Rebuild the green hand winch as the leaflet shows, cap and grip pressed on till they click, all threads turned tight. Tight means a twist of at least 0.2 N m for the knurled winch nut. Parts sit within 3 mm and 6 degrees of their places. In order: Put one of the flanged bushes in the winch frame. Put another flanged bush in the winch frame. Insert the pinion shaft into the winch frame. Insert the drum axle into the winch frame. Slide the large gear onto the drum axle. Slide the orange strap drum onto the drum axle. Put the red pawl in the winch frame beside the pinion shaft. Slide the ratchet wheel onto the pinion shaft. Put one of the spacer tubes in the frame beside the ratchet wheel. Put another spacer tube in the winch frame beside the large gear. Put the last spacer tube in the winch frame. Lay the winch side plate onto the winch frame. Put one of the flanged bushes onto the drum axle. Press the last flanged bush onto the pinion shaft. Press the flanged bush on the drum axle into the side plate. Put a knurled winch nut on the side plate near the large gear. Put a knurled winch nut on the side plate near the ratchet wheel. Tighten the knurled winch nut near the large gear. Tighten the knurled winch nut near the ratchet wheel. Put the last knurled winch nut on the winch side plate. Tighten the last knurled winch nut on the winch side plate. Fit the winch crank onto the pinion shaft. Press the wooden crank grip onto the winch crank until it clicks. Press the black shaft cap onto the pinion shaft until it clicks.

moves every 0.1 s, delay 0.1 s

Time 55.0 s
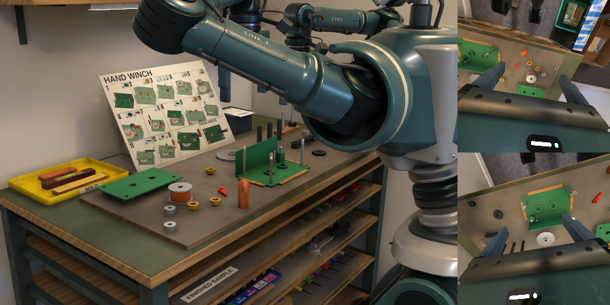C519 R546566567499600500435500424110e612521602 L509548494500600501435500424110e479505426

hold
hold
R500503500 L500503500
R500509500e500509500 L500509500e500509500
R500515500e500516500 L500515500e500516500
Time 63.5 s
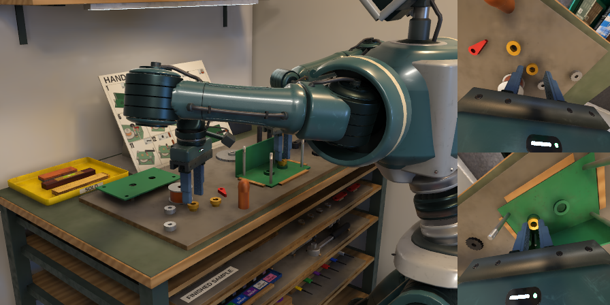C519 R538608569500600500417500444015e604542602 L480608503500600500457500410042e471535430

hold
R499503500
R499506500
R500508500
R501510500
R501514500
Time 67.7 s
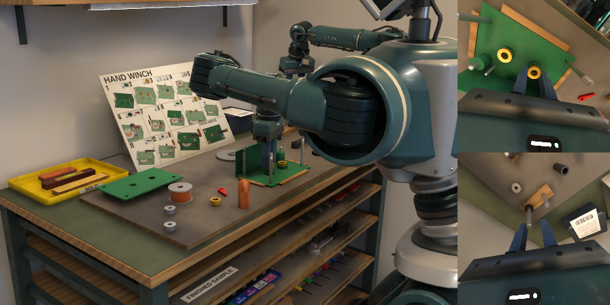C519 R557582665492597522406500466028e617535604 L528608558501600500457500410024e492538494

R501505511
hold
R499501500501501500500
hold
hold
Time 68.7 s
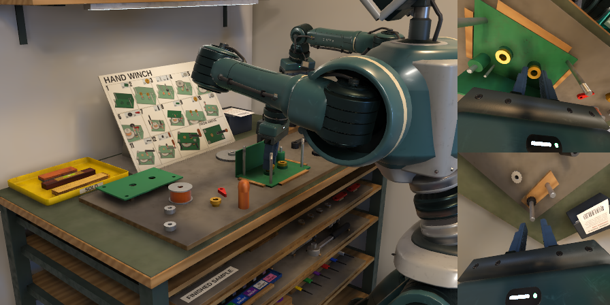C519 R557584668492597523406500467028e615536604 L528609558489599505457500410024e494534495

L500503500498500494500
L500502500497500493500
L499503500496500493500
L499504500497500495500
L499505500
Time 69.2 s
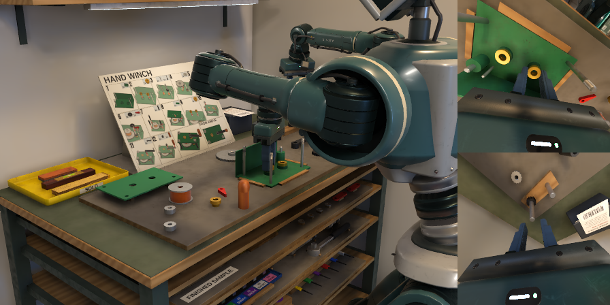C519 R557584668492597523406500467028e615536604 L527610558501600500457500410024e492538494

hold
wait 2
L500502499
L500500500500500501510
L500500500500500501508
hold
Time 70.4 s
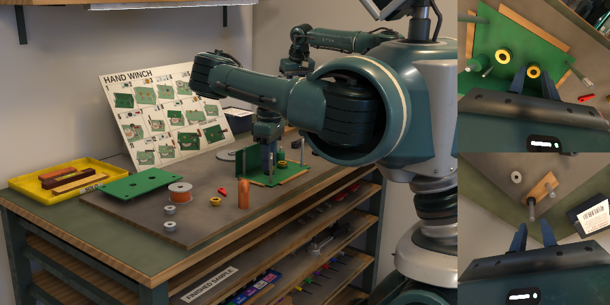C519 R557584668492597523406500467028e615536604 L528608558500600500457500410032e492537494

hold
L500500500500500501500
L500500501500500501483
hold
L500500500
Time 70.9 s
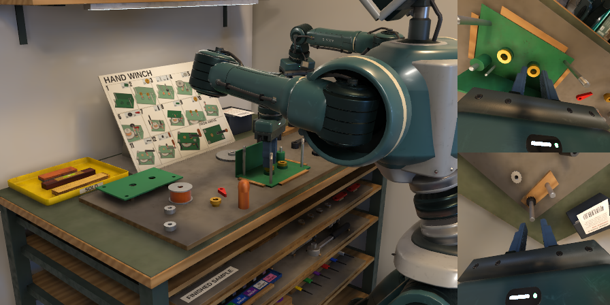C519 R557584668492597523406500467028e615536604 L528608558499600500457500410018e492536494

hold
L500501500
L500504500
L500506500
L500508500
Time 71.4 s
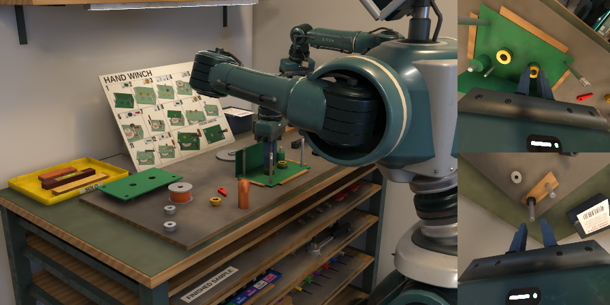C519 R557584668492597523406500467028e615536604 L528609558499600500457500410015e492537494

L500510500
L500514500
L500516500
L500518499
L500520499
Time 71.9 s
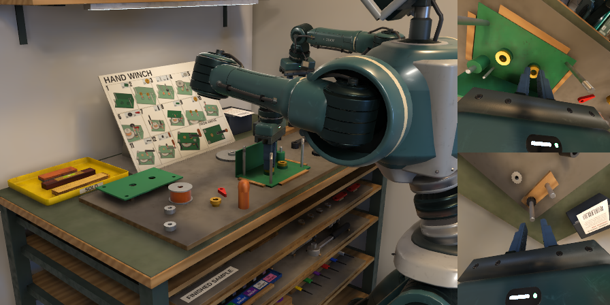C519 R557583668492597523406500467028e615536604 L528610558499600501457500410015e492538494

L500521499
hold
hold
R499507503
R500514505499500500500
R500522504
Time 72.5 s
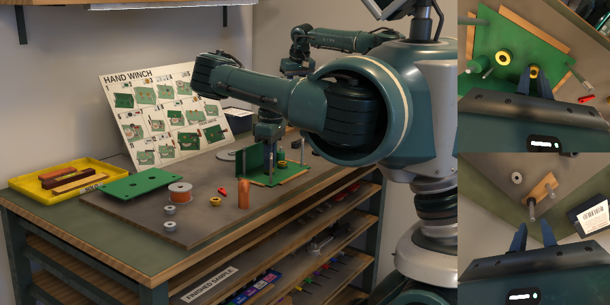C519 R558585668492597523406500467028e615537604 L528610558499600501457500410015e492538494

R499528503
R499524502
R499516502 L500519499
R499509502 L500509499
R499506501500499500472 L500499500
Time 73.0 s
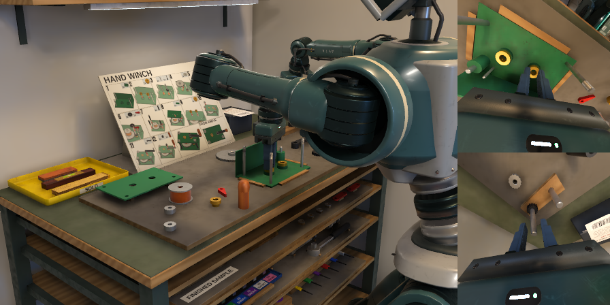C519 R558595669492597523406500467028e615542604 L528610558499600501457500410015e492538494

L500497500
R500500500500500500500 L500497500
hold
hold
hold
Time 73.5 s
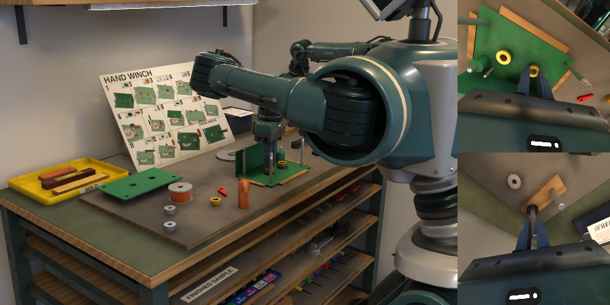C519 R557596669492597523406500467011e615542604 L528609558499600500457500410015e492537494

R500498500 L500498499
R499485499 L499484499
R499472494 L495470497
R495471475500498500500 L479467485
R492477456499497500500e524486500 L463470474500500499540
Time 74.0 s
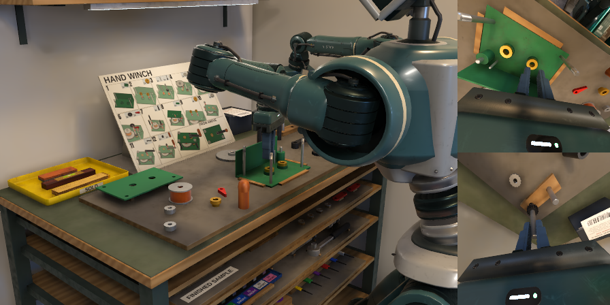C519 R556587664491597523406500465011e619538604 L524598555499600500457500410015e489532489

R490483445499496500500 L455476468500500499540e474484457
R489488442499496500500 L452481465500500500540
R489492442499496500500 L451489464499500500540
R489492441499495500500 L450497464499500500540
R489493441500495500500 L450508464
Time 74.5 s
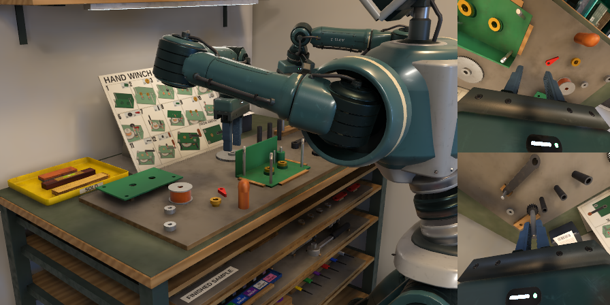C519 R550580633490597522409500458011e628534604 L497590536500600500457500410052e476527464

R489495441500496500500 L452516465
R488498441499496500500e492493500 L452521466e491511461
R488499441499496499500 L455523468e494510467
R488501440499495500500 L469521477
R489503441499495500500 L483517487
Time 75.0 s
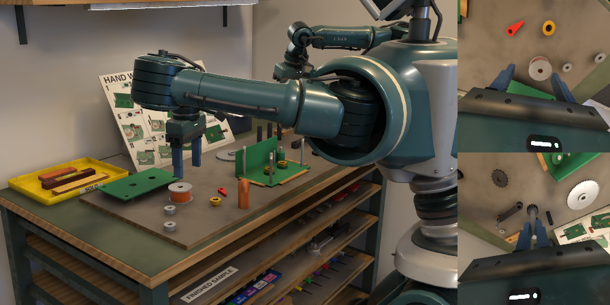C519 R544579601488597521413500450011e624531603 L473600519500600500457500410074e471534445

R490504442499496500500 L493510495
R489505443500496500500e469492496
R490512447500496500500
R492519457500497500500
R496521476499498500500
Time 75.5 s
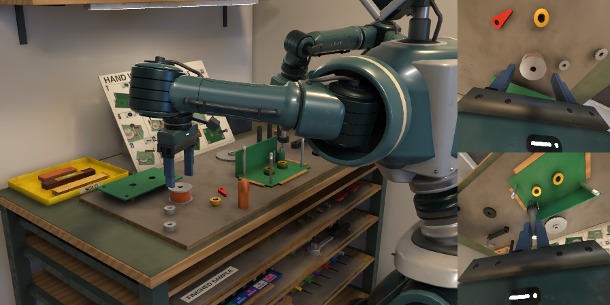C519 R538585572487597521417500444011e608529602 L471603518500600500457500410074e471535444

R499519493
R500511500
hold
R500500500
hold
hold
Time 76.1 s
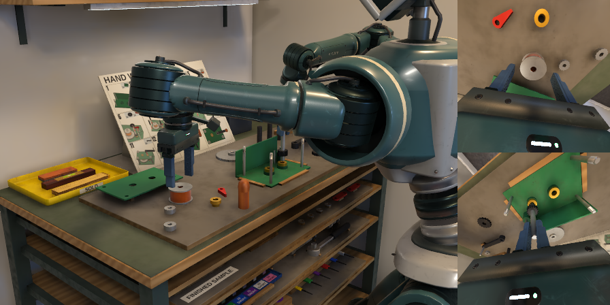C519 R538590570486597520418500443011e606532602 L471603518500600500457500410074e471535444

hold
R500500499
R500501499
R500502499
R500503500
R500503500
R500503500
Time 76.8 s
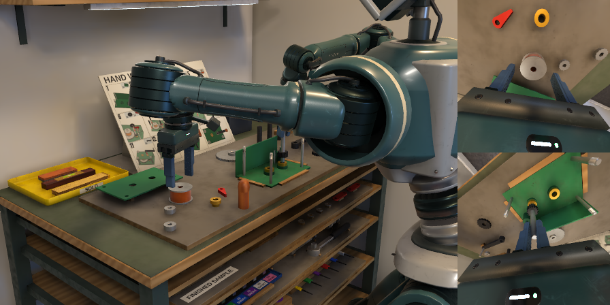C519 R538591569486597519418500443011e606532602 L471603518500600500457500410074e471535444

hold
hold
hold
R500504500
R500509500
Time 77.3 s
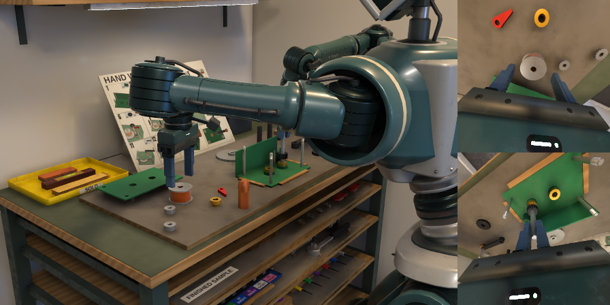C519 R538592569486597520418500443011e606533602 L471603518500600500457500410074e471535444

R500508500
R500504500500500500510
R500501500500500500509
hold
hold
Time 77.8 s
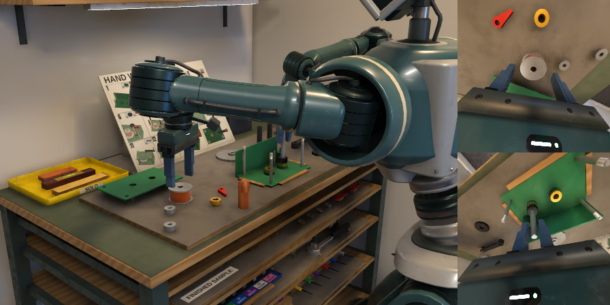C519 R538595570486597520418500443020e606534602 L471603518500600500457500410074e471535444

R500498500
R500484500
R500468501
R501456506
R502453515500501499508e512478498
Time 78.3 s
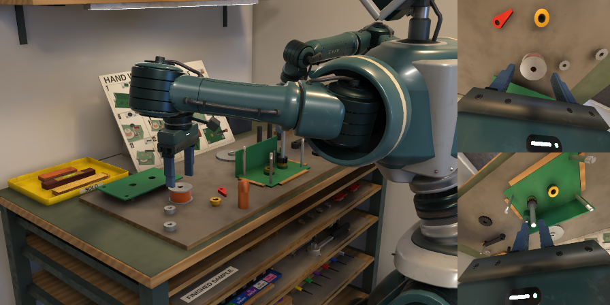C519 R538582571486597520418500443020e607529602 L471603518500600500457500410074e471535444

R503473534499503499500e519490501
R505497552499505499500e526505505
R507510562499506499500
R507510562499505499500
R507510561499505499500
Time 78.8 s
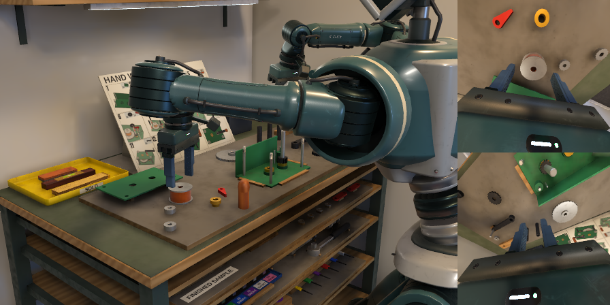C519 R541578598490598518413500450028e619530603 L471603518500600500457500410074e471535444

R506511561499506499500
R506510561499506499500
R506510560499505500500
R506510561500505500500
R506510561500505499500
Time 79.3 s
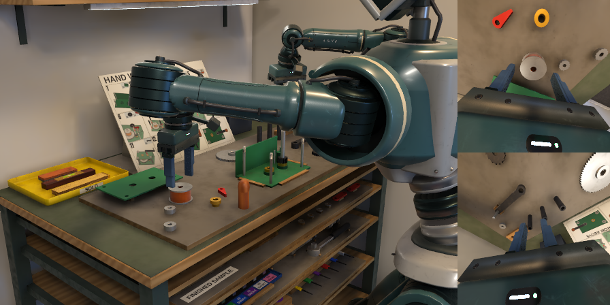C519 R545584632493598516408500460028e621535604 L471603518500600500457500410074e471535444

R505509560499505499500e479502499
R505509557500505500500
R504510542501504500500
R501512523
R499507509
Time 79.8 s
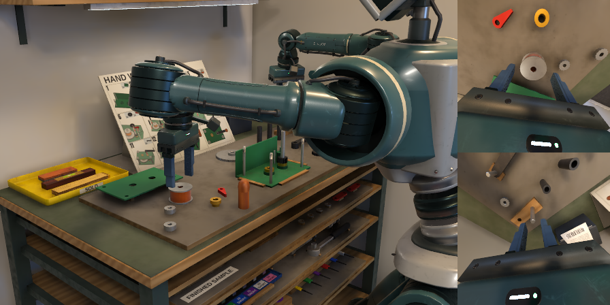C519 R548590657495599515406500467028e610537603 L471603518500600500457500410074e471535444

R499502502
hold
hold
R500506500
R500512500499501500500
R500518501
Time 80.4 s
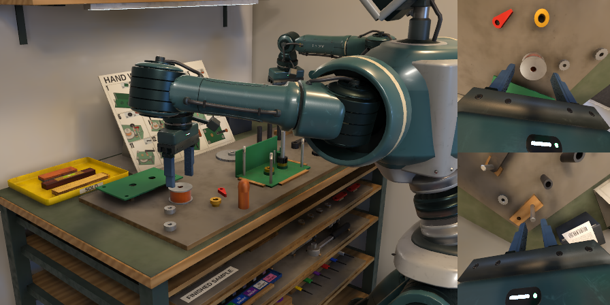C519 R548592657495599515406501467028e610539604 L471603518500600500457500410074e471535444

R500521500
R500518499
R500512500
R500508500
R500504500500500500472
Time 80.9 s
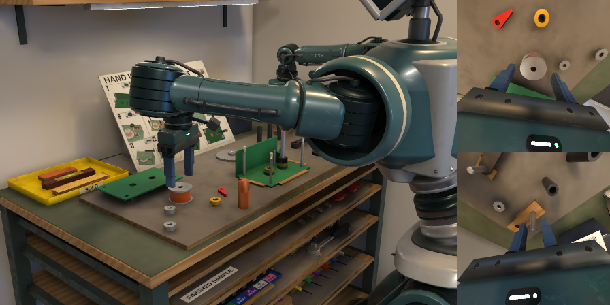C519 R548601657495599515405500467028e610542604 L471603518500600500457500410074e471535444

hold
R500500500
hold
hold
hold
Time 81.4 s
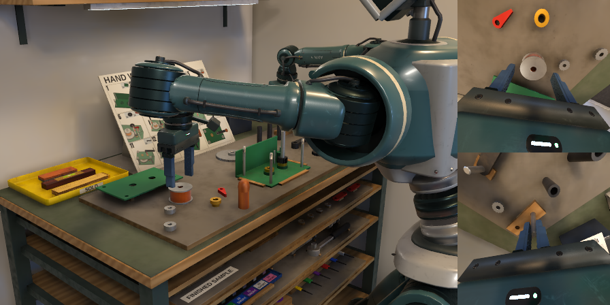C519 R548601657495599515405500467011e609543604 L471603518500600500457500410074e471535444

R500498500
R500485500
R499469498
R497459490500499501500
R496458479500498500500
R493470462500497500500
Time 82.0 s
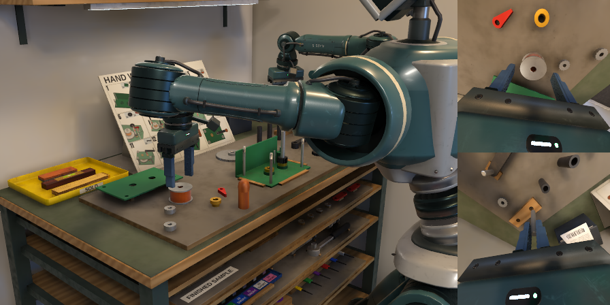C519 R547585653495599515406500466011e612536604 L471603518500600500457500410074e471535444

R490485448500496500500
R489492443500496500500
R489493442499496500500e507491499
R488494441499496500500
R488496441499496500500
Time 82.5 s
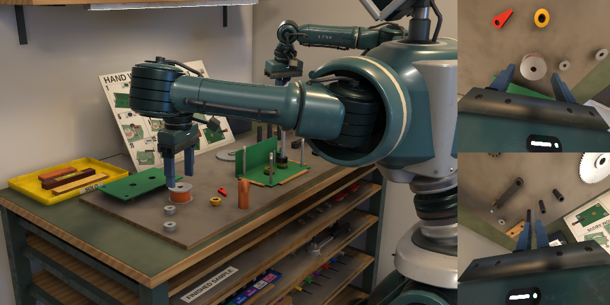C519 R541579622493599515409500459011e618531603 L471603518500600500457500410074e471535444

R488497441499495500500
R488499441499495499500
R488501441499496499500
R488503441499496500500
R489505441500496500500
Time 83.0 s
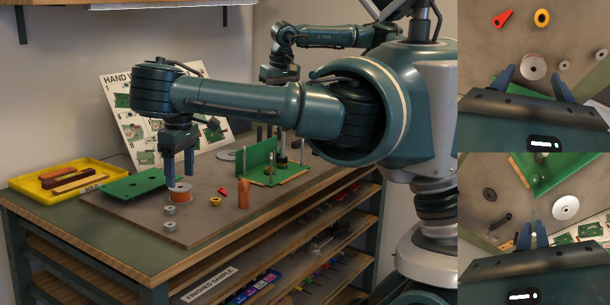C519 R534579590492599514413500451011e610529602 L471603518500600500457500410074e471535444

R489505442500496500500e472494493
R489506442499495500500e469492490
R489509445499495500500
R492520458
R495530475500498500500
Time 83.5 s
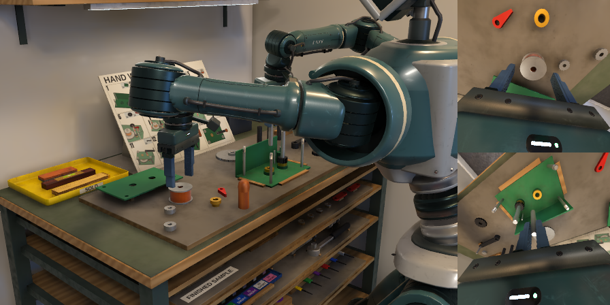C519 R528585560492599513417500445011e593528597 L471603518500600500457500410074e471535444

R498530489
R500522497
R500512500
hold
R500499500
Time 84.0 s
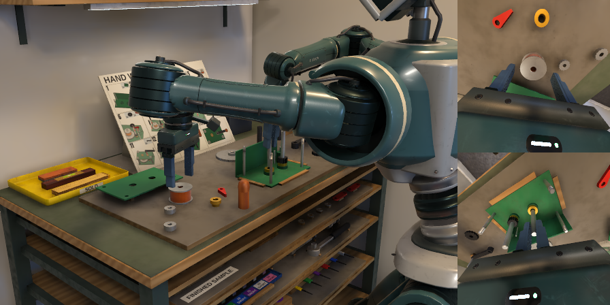C519 R527595557492599513417500444011e590533597 L471603518500600500457500410074e471535444

hold
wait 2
R500501500
R500502500
R500503500
R500503500
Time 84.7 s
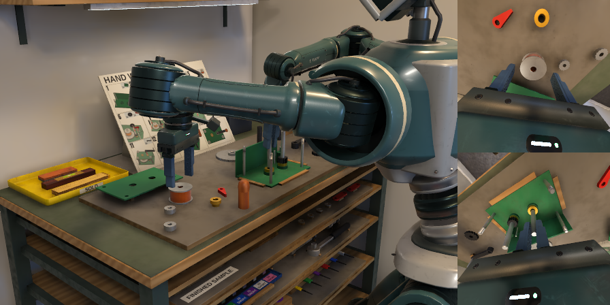C519 R527595557491599513417500444011e590533597 L471603518500600500457500410074e471535444

R500504500
R500504500
hold
hold
hold
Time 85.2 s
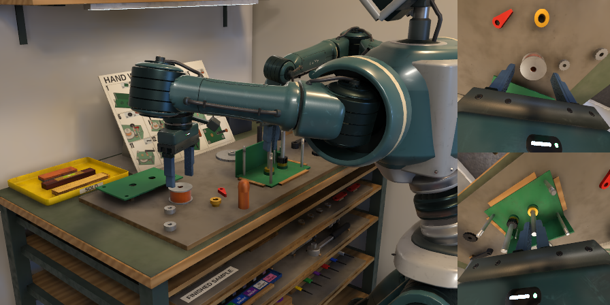C519 R527597557492599513417501444011e590534597 L471603518500600500457500410074e471535444

R500504500
R500509500
R500508500
R500504500500500501510
R500501500500500501509
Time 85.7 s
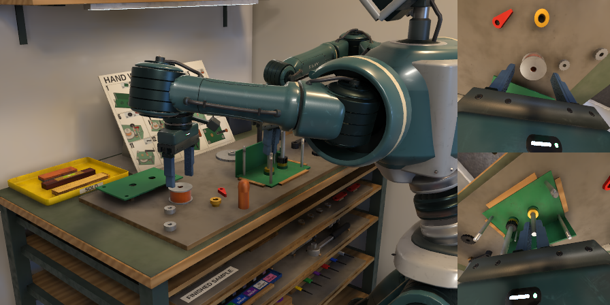C519 R528600557491599513417500444011e590536597 L471603518500600500457500410074e471535444

hold
hold
R500498500
R499487502
R495476507500501500500
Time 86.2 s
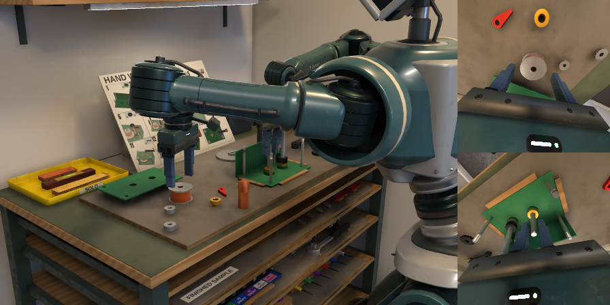C519 R528599557491599513417500444020e590535597 L471603518500600500457500410074e471535444

R486478521501504500500
R478486535502507501524
R473497543503508502500
R472507545503508502500
R473515544503508501500
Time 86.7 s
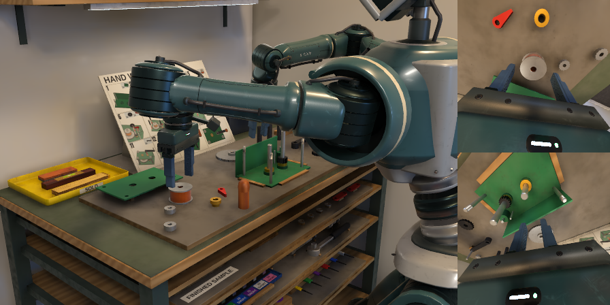C519 R517592574491598517412500453037e589533596 L471603518500600500457500410074e471535444

R474520543503508501500
R475524541503507502500e486512494
R477526537503506502500e483512492
R484523526502505501500
R492519513
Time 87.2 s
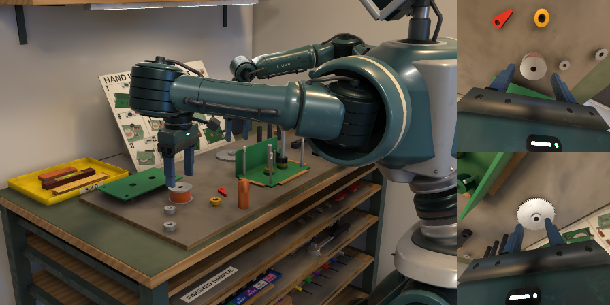C519 R504603596492597522406500466044e581540593 L471603518500600500457500410074e471535444

R496510505
R499503501501500501500
hold
R500500500
R500501500
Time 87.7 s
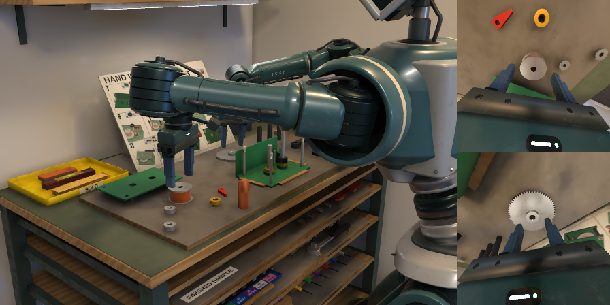C519 R503607598491597523406500467044e581541593 L471603518500600500457500410074e471535444

R501505500
R501509499500500499500
R501511499
R500511500
R500508500
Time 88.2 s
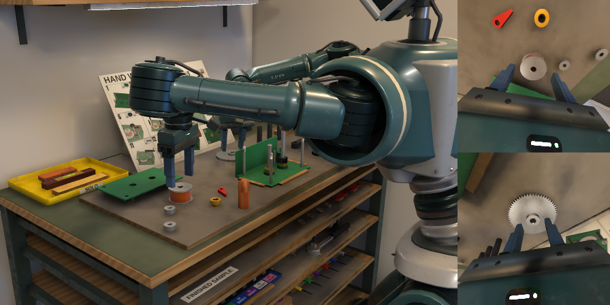C519 R503611598492597523406500467044e580544592 L471603518500600500457500410074e471535444

R500504500500500500460
R500501500500500500460
R500500500500500500460
R499500500500500500467
hold
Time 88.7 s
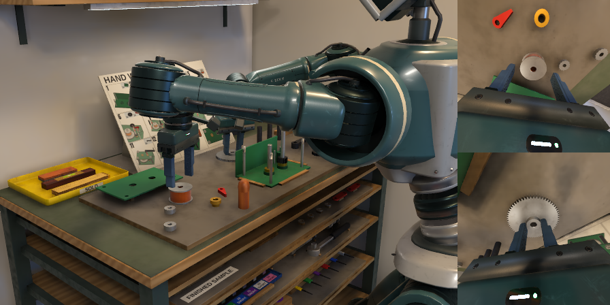C519 R503613598492597523406500467027e580544592 L471603518500600500457500410074e471535444

hold
R500497499
R501484498
R503468494
R511458482
R519456470
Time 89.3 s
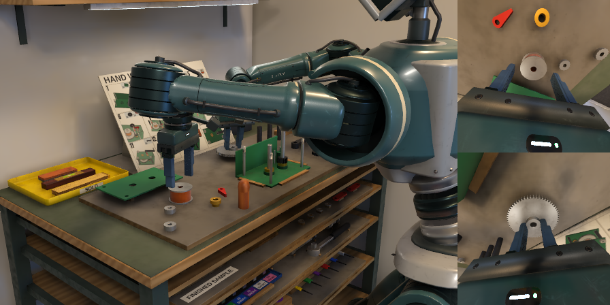C519 R504604596492597523406500467027e583538594 L471603518500600500457500410074e471535444

R524458462
R526464458
R529471454
R530478451
R529490452
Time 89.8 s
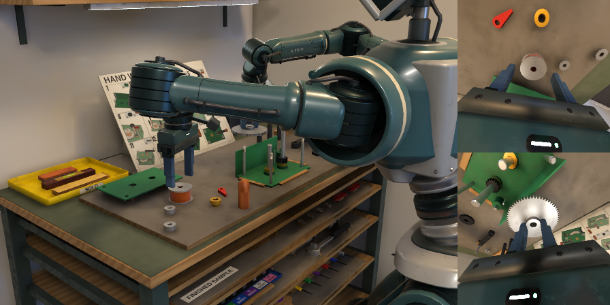C519 R518585573492597524406500467027e589528595 L471603518500600500457500410074e471535444

R526503458e498495498
R517513474e497501499
R506516490e497506500
R501511498e498505500
R500504499e499501500
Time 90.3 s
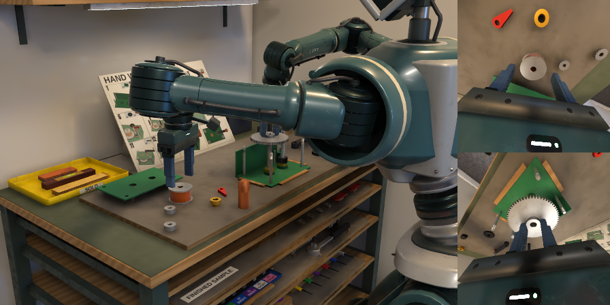C519 R527589558492597523406500467027e587528595 L471603518500600500457500410074e471535444

hold
hold
R501500500
R501502499
R500502499
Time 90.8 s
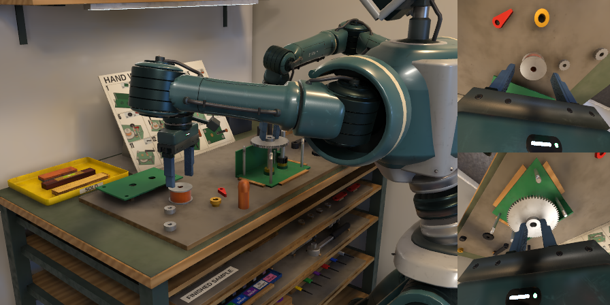C519 R527590558492597523406500467027e587529595 L471603518500600500457500410074e471535444

R500502500
R500502500
R500502500
R500501500
hold
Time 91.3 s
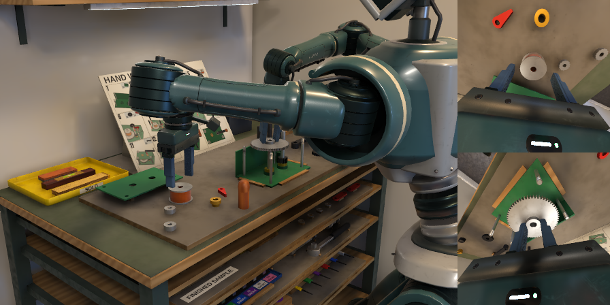C519 R527592558492597523406500467027e587529595 L471603518500600500457500410074e471535444

hold
hold
R501507499 L500505500
R501517499 L500511501
R500527500 L500513501
R500531500 L500512500
